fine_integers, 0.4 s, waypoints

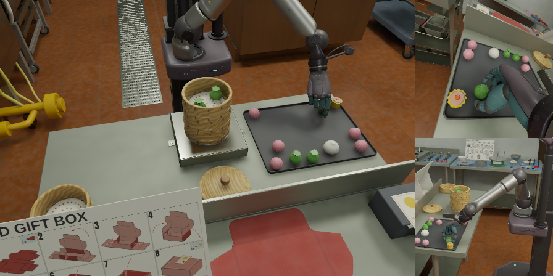R 501 419 27, 8 22 -97, 94 -34 0, 33, tips 15 14 124, 15 80 125, 6 43 74, -10 40 66, -21 39 59. Base. Camera 1258 -171 775, -68 14 -72, 21 98 0
50055,41859,2651,-24450,-17163,-2901,3283,1484,1372,12413,1530,7965,12505,641,4345,7373,-988,4015,6571,-2137,3923,5928,0,0,0

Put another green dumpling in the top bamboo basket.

50059,41858,2652,-24455,-17162,-2896,1413,1484,2572,12413,1530,6865,12505,642,4346,7383,-995,4013,6532,-2111,3920,5926,17,0,2
